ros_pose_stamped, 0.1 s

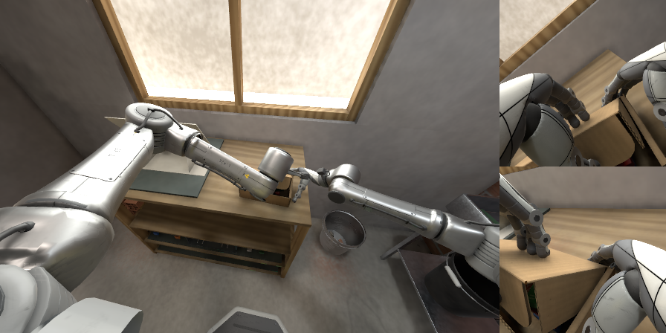R 632 -66 834, -25 67 -70, 96 25 -10, 104, tips 7 -24 127, 25 126 126, 6 126 127, -11 127 123. L 612 -11 904, 13 1 -99, -99 0 -13, 52, tips 13 -16 134, 25 -84 136, 6 -84 135, -11 -85 131. Base. Head 10 43. Camera 137 14 1394, 72 13 -68, 18 -98 0
right_pose: {position: {x: 0.6321, y: -0.0663, z: 0.8340}, orientation: {x: -0.580, y: -0.717, z: -0.198, w: 0.332}}
right_gripper: {position: 0.1037}
right_thumb: {thumb_x: 0.0071, thumb_y: -0.0239, thumb_z: 0.1267}
right_index: {index_x: 0.0246, index_y: 0.1264, index_z: 0.1264}
right_middle: {middle_x: 0.0063, middle_y: 0.1260, middle_z: 0.1275}
right_ring: {ring_x: -0.0114, ring_y: 0.1268, ring_z: 0.1229}
left_pose: {position: {x: 0.6120, y: -0.0115, z: 0.9042}, orientation: {x: -0.706, y: 0.706, z: -0.043, w: 0.049}}
left_gripper: {position: 0.0520}
left_thumb: {thumb_x: 0.0129, thumb_y: -0.0159, thumb_z: 0.1342}
left_index: {index_x: 0.0249, index_y: -0.0841, index_z: 0.1358}
left_middle: {middle_x: 0.0063, middle_y: -0.0841, middle_z: 0.1355}
left_ring: {ring_x: -0.0111, ring_y: -0.0845, ring_z: 0.1314}
base: {forward: 0.0000, left: 0.0000, turn_left: 0.000}
head: {pan: 0.177, tilt: 0.746}

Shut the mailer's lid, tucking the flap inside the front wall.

right_pose: {position: {x: 0.6319, y: -0.0659, z: 0.8341}, orientation: {x: -0.579, y: -0.718, z: -0.198, w: 0.333}}
right_thumb: {thumb_x: 0.0072, thumb_y: -0.0245, thumb_z: 0.1262}
right_index: {index_x: 0.0249, index_y: 0.1252, index_z: 0.1270}
right_middle: {middle_x: 0.0062, middle_y: 0.1261, middle_z: 0.1267}
right_ring: {ring_x: -0.0113, ring_y: 0.1268, ring_z: 0.1228}
left_pose: {position: {x: 0.6079, y: -0.0145, z: 0.8956}, orientation: {x: -0.701, y: 0.705, z: -0.075, w: 0.076}}
left_gripper: {position: 0.0369}
left_thumb: {thumb_x: 0.0139, thumb_y: -0.0214, thumb_z: 0.1332}
left_index: {index_x: 0.0248, index_y: -0.0837, index_z: 0.1358}
left_middle: {middle_x: 0.0063, middle_y: -0.0836, middle_z: 0.1355}
left_ring: {ring_x: -0.0110, ring_y: -0.0841, ring_z: 0.1318}
